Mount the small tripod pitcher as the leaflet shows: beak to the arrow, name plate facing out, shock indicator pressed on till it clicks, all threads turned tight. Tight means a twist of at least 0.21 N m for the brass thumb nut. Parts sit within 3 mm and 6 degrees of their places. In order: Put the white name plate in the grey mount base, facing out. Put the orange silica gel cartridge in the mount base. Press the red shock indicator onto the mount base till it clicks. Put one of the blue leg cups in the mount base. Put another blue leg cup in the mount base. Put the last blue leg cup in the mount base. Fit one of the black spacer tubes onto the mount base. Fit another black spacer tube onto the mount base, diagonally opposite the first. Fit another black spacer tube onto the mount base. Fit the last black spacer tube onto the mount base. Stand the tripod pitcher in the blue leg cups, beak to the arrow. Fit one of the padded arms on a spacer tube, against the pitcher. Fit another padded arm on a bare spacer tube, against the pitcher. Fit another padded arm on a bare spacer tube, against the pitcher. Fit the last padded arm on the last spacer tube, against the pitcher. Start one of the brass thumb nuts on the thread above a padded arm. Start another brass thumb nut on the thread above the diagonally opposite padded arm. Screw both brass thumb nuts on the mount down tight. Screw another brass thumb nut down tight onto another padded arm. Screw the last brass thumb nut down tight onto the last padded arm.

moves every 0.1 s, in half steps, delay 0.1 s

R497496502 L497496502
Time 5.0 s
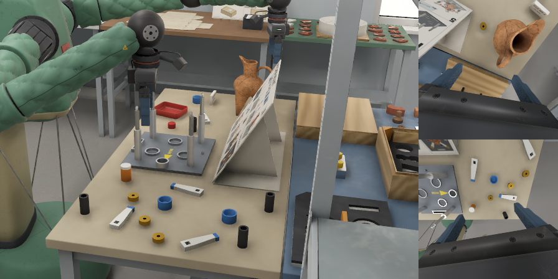C525 R462627556500600500504500400110e353626525 L559631709500600500496500600110e480591808

L498496505
L499498510 B500500498
L499498519500498500500 B500500495
L499496526500496500500 B500500492
L498496533500496500500 B500500490
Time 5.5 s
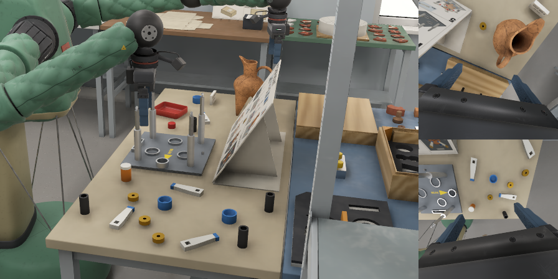C525 R461627555500600500503500400110e351626525 L559631709500600500496500600110e481591808

L498496540500494500500 B500500488
L499498547500494500500 B500500486
L499496554499494498500 B500500484
L499498559500494500500e493500530 B500500482
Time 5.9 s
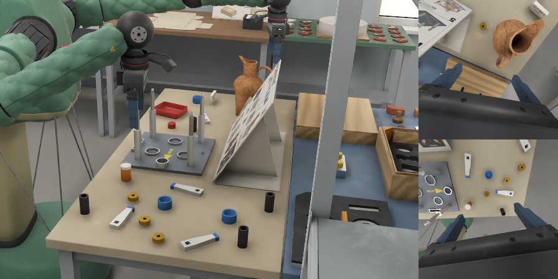C525 R455627551500600500500500400110e345626524 L559631709500600500496500600110e482592809

L498496565500492500500 B500500481
L498496568500492500500 B500500479
L500498572500490500500 B500500478
L499498573500490500500 B500500477
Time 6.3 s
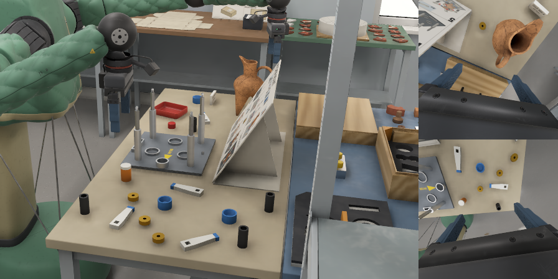C525 R446627545500600500494500400110e334626524 L559631710500600500496500600110e485592812

L500496576500490500500 B500500476
L500496577500490500500e489506543 B500500476
L501496580500490500500e485502549 B500500475
L501496581500490500500e488504546 B500500475
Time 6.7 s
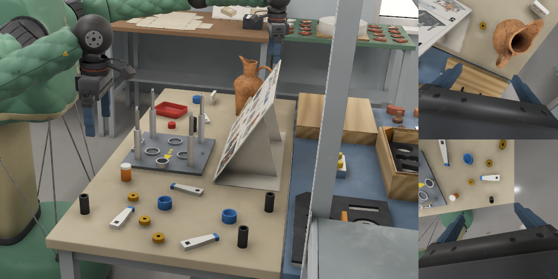C525 R432627536500600500487500401110e317626525 L559631710500600500496500600110e489593814

L500498578500490500500e489510543 B500500476
L500498577500492500500e488506542 B500500476
L500498572500492500500 B500500478
L500496568500492500500 B500500479
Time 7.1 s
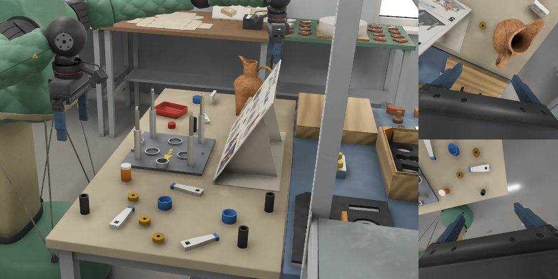C525 R420627531500600500480500402110e306626526 L559631709501600500496500600110e491593816

L500498566499492501500 B500500479
L499498559499492501500 B500500481
L500498557500492500500 B500500483
L500496550500494500500e492498523 B500500485
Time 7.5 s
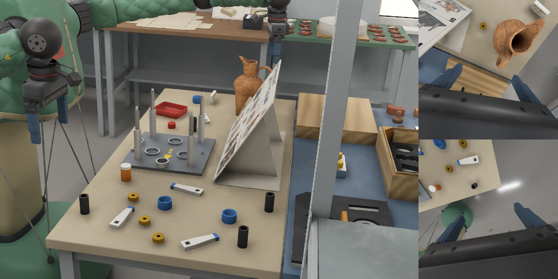C525 R407627525500600500474500403110e292626529 L559631709500600500496500600110e494595817

L500496541500496500500 B500500487
L500496535500496500500 B500500489
L499498528501496501500 B500500491
L500498521 B500500494
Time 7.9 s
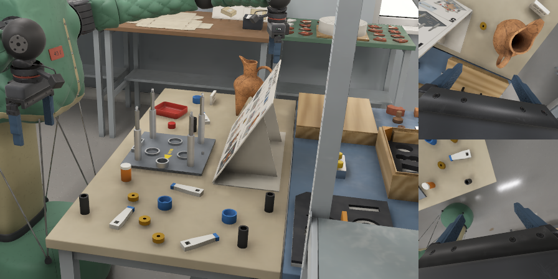C525 R401627523500600500471500404110e287626530 L559631709500600500496500600110e495594818

L499498513500498500500 B500500497
hold
hold
hold
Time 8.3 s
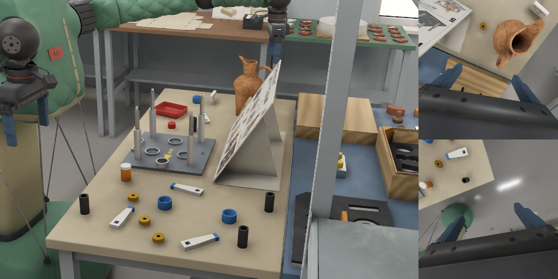C525 R399627522500600500470500405110e285626530 L559631709500600500496500600110e496595817

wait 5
E510501
E534505
E561509
E577511
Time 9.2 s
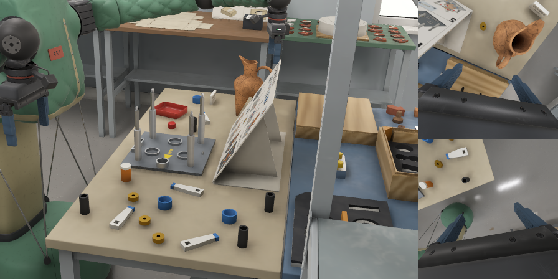C525 R399627522500600500470500405110e285626530 L559631709500600500496500600110e496595817

E571510
hold
hold
hold
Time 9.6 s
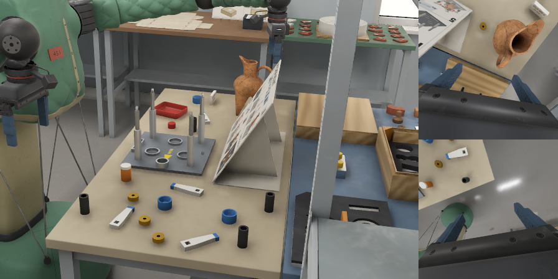C525 R399627522500600500470500405110e285626530 L559631709500600500496500600110e496595817

hold
hold
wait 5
R500498504
hold
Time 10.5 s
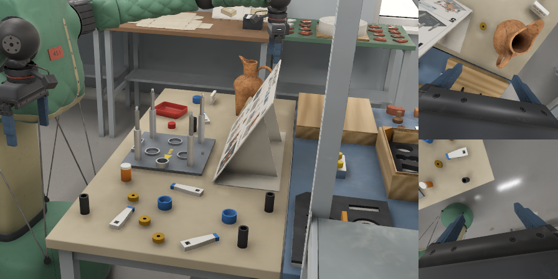C525 R399627522500600500470500405110e285626530 L559631709500600500496500600110e496595817

R501498506500498500500
R503500505
R503500505
R504500507502498499500e511498496
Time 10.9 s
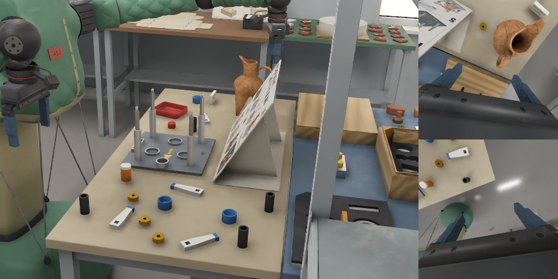C525 R399628523500600500470500404110e285626530 L559631709500600500496500600110e496595817

R505500509e513502495
R504500507499498498500
R505502509500496500500
R506502511
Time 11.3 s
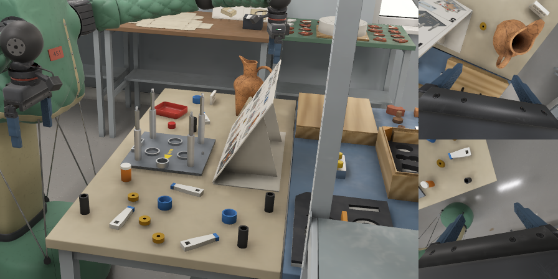C525 R400629524500600501472501404110e286628530 L559631709500600500496500600110e496595817

R506502511502498499500e511496496
R508504510501496497500e516504496
R508502511e513500495
R509504513502496499500e513494495
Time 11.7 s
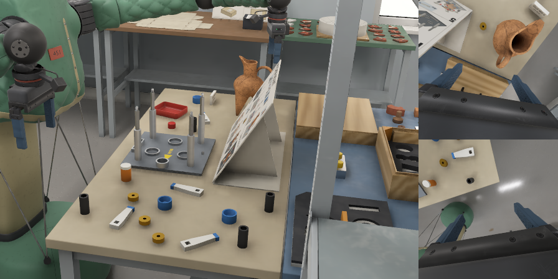C525 R402630526501600502475502403110e287629530 L559631709500600500496500600110e496594817

R509504513502496499500e513494495
R509502513502496499500e513492495
R509504516500494500500e515496494
R510504515500494500500e515496494
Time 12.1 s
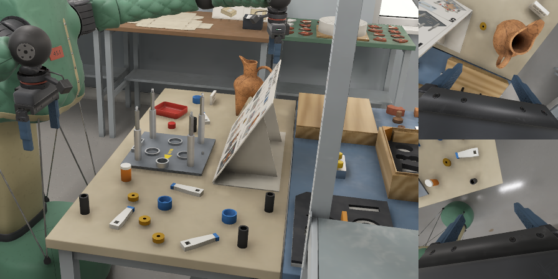C525 R405632528501600503477503403110e289629529 L559631709500600500496500600110e496595817

R510506515502494499500e513496495
R511504517502496499500e515494494
R512504518501496497500e513494495
R514504517501494497500e515492494
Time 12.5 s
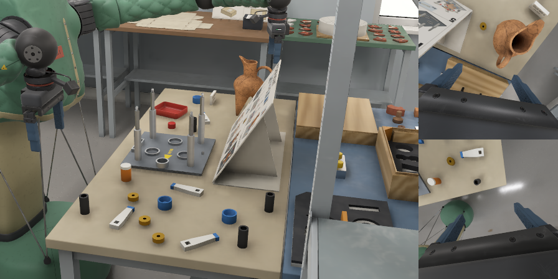C525 R407633531501600504481504402110e291631529 L559631709500600500496500600110e496594817

R514504517502494499500e515490494
R512506518502494499500e515492494
R513504520500492500500e517490493
R513506520500492500500e517490493
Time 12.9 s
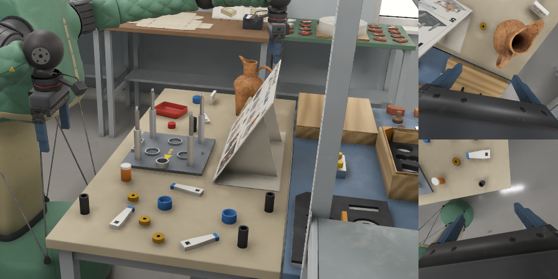C525 R410635534502600505485505401110e294632528 L559631709500600500496500600110e496594817

R515502519501494497500e515486494
R513504520501494497500e518488495
R514504522502492499500e517488493
R514502522502492499500e517484493
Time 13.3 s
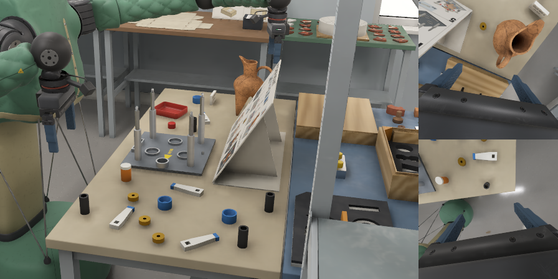C525 R414637538503600505491505401110e297633527 L559631709500600500496500600110e496595817

R514502522500492500500e517484493
R514502522499492498500e519484494
R514504522501492497500e515482494
R512504523502492499500e512480493
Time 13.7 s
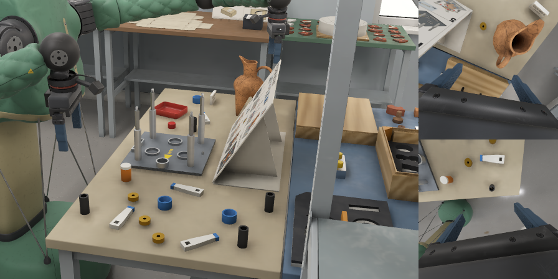C525 R418638542503600505496506400110e301633526 L559631709500600500496500600110e496594817

R512502523500494500500e517480493
R512502523499494498500e515480494
R512502526499492498500e515480494
R509502525500492500500e515482494
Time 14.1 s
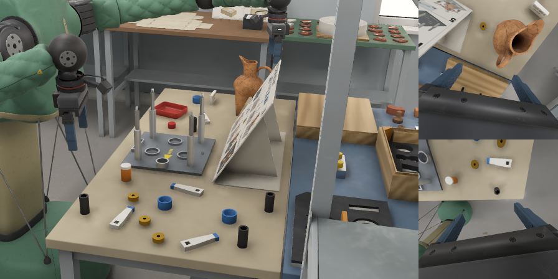C525 R421639546503600506502506400110e304632526 L559631709500600500496500600110e496594817

R510500522502492499500e518486495
R510502522502492499500e518492495
R510502522499492498500e518498495
R509500520499492498500e528504496
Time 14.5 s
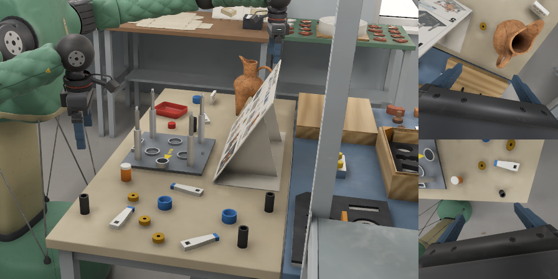C525 R424640551503600507508506400110e306628525 L559631709500600500496500600110e496594817

R507498521499492498500e530512497
R508500523499492498500e530516497
R508500523499494498500e530514497
R507500521500494500500e528512496
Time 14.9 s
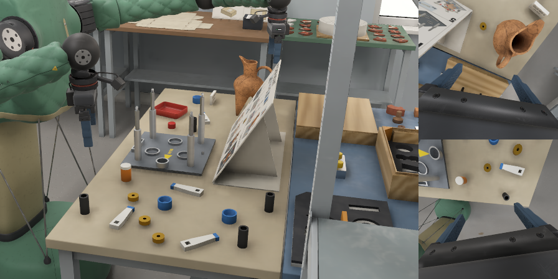C525 R426641555503600506513505401110e308626524 L559631709500600500496500600110e496594817

R507500521500492500500e528512496
R508500519500492500500e528510496
R508500519499494498500e526510497
R506498519497494499500e528510496
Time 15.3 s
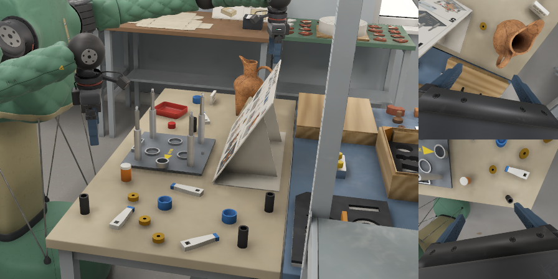C525 R428641558502600506518505402110e310624523 L559631709500600500496500600110e496594817

R504498520498494501500e528504496
R505498518500494500500e523504496
R504498516500494500500e519502497
R502500517498494501500e523504496
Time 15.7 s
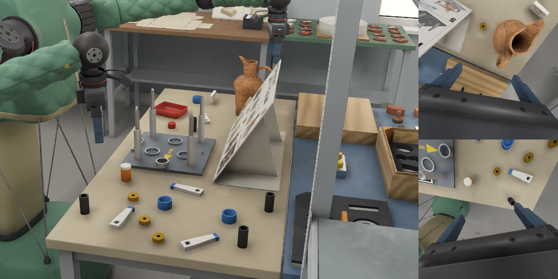C525 R430642562502600505523504403110e313623523 L559631709500600500496500600110e496594817

R502498517497494499500e521500497
R504498516499494498500e517500498
R503498514500494500500e521496497
R500500513498494501500e524498498
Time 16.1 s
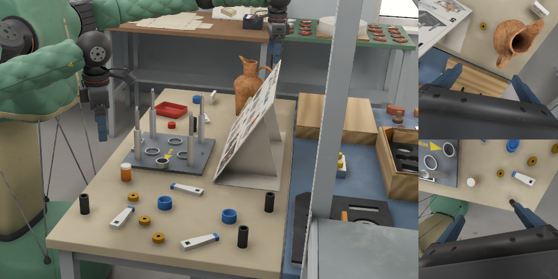C525 R431642565502600504528503404110e315620522 L559631709500600500496500600110e496594817

R500498513e517500498
R500496513500496500500e520496498
R500498513498496501500e519496497
R500498513497496499500e517498498
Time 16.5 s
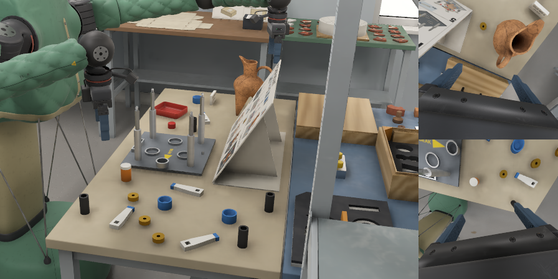C525 R431643567501600503530503405110e316619522 L559631709500600500496500600110e496594817

R501498511499496498500e515496499
R499498510500496500500e515496499
R499498510498496501500e517498498
R499498510498496501500e517496498
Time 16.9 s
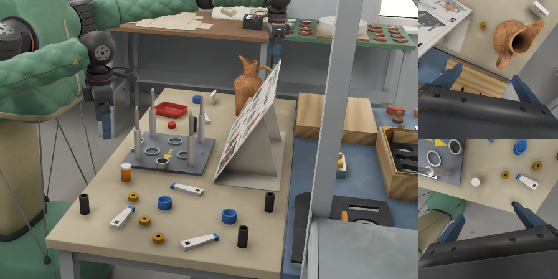C525 R432643569501600502533502406110e317617522 L559631709500600500496500600110e496595817

R499498510e514494497
R498496508500496500500e516498500
R499496507e515500499
R499498507498498501500e514496497
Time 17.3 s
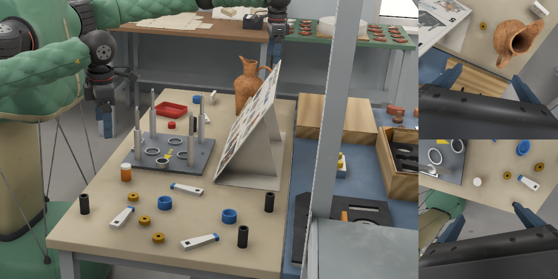C525 R432643571501600502536501407110e318615522 L559631709500600500496500600110e496594817

R498498508498498501500e514494497
R498498508e511496496
R498498505500498500500e510500497
R498496505e513498495
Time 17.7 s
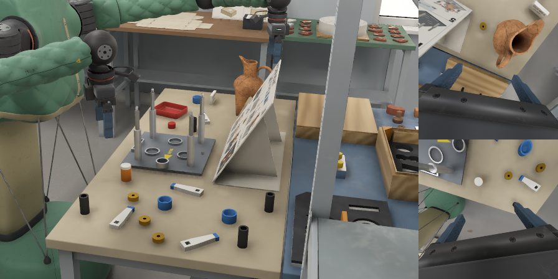C525 R432644572500600501537501407110e318614522 L559631709500600500496500600110e496594817

R498496505497498499500e514498497
R497498506e514500497
R498498505500498500500e512500498
Re512498498
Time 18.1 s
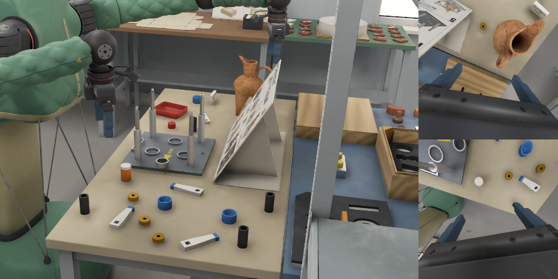C525 R431644572500600500538500407110e318613522 L559631709500600500496500600110e496594817

R497496504
hold
R497498504498498501500
hold
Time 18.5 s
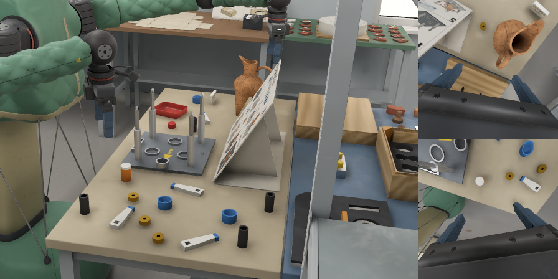C525 R431644572500600501538500408110e318612522 L559631709500600500496500600110e496594817

hold
hold
R497496504
hold
hold
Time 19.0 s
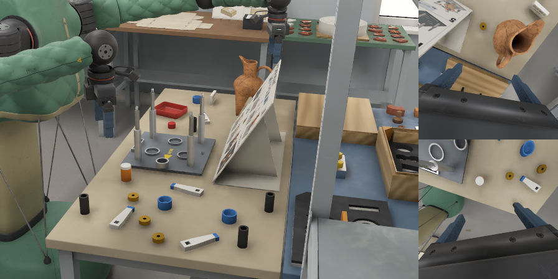C525 R431644573500600500539500408110e318612522 L559631709500600500496500600110e496594817

hold
hold
R499496503
R497494504
hold
R497494504
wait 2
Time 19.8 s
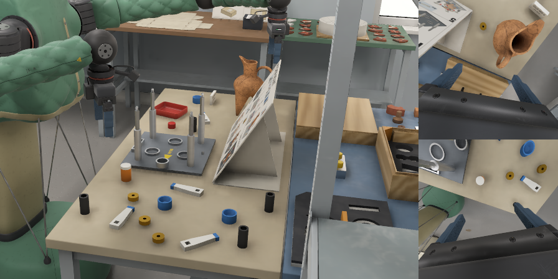C525 R431643573500600500539500408110e318612522 L559631709500600500496500600110e496594817

R504506507500498500500 L490496508500494500500
R510520510499496498460 L481494515500488500460
R519542517499492498460e529506495 L463494529497476499460
R527562524500488500460e541512496 L446494539497464499460
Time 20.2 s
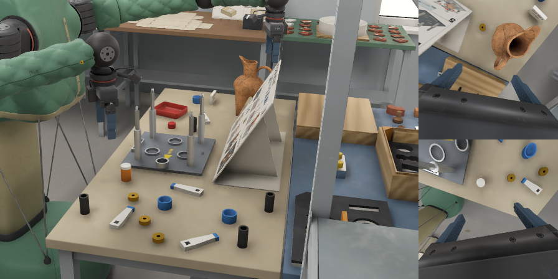C525 R433647574500600500541500409110e319613522 L557630711500600500490500599110e495594819

R535576531500486500460e553518496 L434492550500454500460
R536580533500486500474 L428490551501450502460
R531572528500486500500 L424486553501446502464
R524558523499488498500 L421484555500446500500e468496558
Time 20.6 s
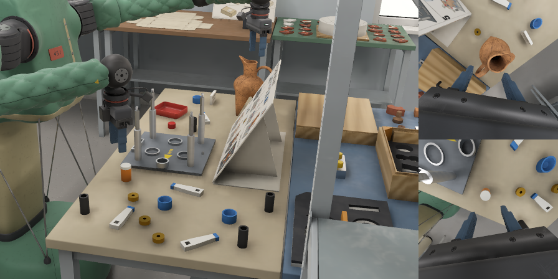C525 R440663580500600500550500413054e327616521 L543629720500600500457500590053e490594832

R516534516501492497500 L421484555498446501500e465494558
R508518510 L422488554498446501500
R502508504 L423502556501448502500
R501502502 L427522554501450502500
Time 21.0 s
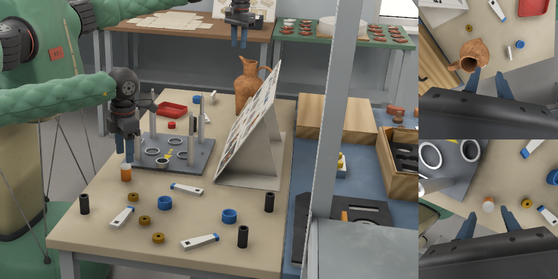C525 R443671582500600500554500416054e332619521 L524628733501600500423501563033e479594849

L435550547499454503500
R499498503 L442574543498458501500e467530548
L453594535500466500500e474536537
L461606528500474500500e480538527
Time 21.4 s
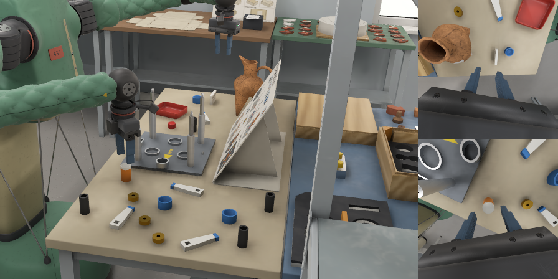C525 R443671582500600500554500416054e332619521 L512642742501600500407501537033e471600861

L470614521501480502500e489544517
L477610517500486500500e492540511
L483596511500490500500e497534506
L489572508498494501500
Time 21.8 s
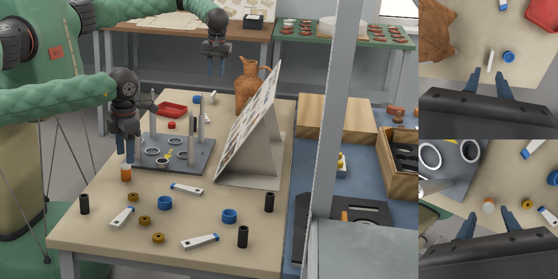C525 R443671582500600500554500416054e332619521 L508663745500600501404500527033e468606864

L493548504
L496526502
L498512501
L498504501
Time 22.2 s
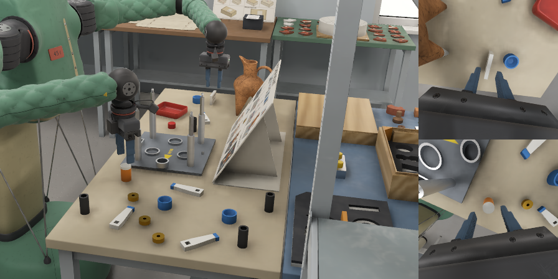C525 R443671582500600500554500416054e332619521 L507673745500600500403500525033e468610865

hold
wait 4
L496496502
hold
L498496501
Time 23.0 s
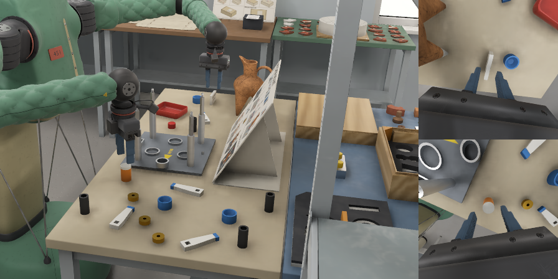C525 R443671582500600500554500416054e332619521 L507673745500600500403500525033e467611865

hold
hold
L498510501502498499500
L498524501502496499500
L498538501
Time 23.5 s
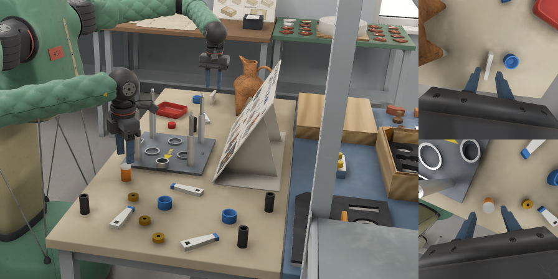C525 R443671582500600500554500416054e332619521 L507674745500600500403500525033e468611865

L498544501
L498536501
L498522501
L498508501
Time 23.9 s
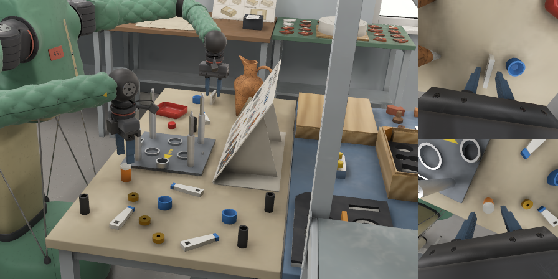C525 R443671582500600500554500416054e332619521 L507682745500600501403500524033e468614865

hold
hold
L501498502499500498466
hold
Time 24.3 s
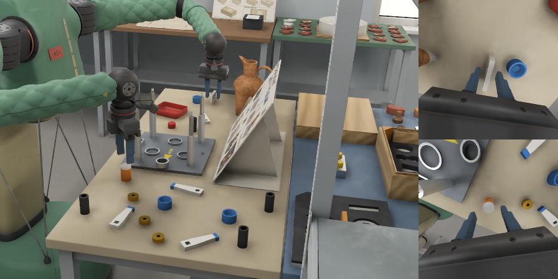C525 R443671582500600500554500416054e332619521 L507683745500600501403500524033e468615864

L498498501
hold
hold
hold
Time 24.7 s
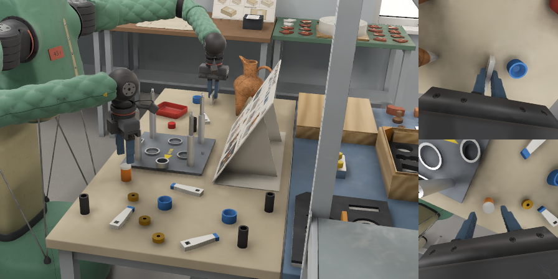C525 R443671582500600500554500416054e332619521 L507683745501600500403501524009e468615865

hold
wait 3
L498484501e506492494
L496468500499502503500e507488496
L482452492501510502500e509484491
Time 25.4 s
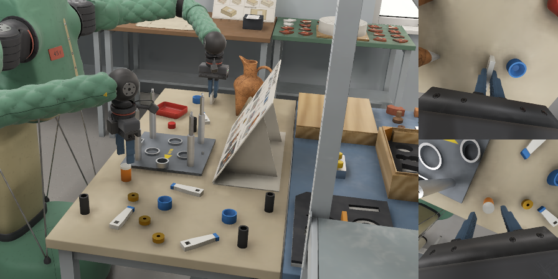C525 R443671582500600500554500416054e332619521 L507682745501600500403501524008e468614865

L465444482500522500500e512482484
L447442470500536500500e518480479
L433448461500544500500
L426456456500550500500
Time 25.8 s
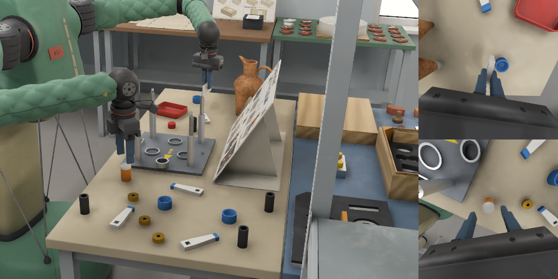C525 R443671582500600500554500416054e332619521 L499671740500600500409500542008e469610863

L424464453500552500500
L423468451499554503500
L426470452499554503500e535484456
L429472450500554500500e539484447
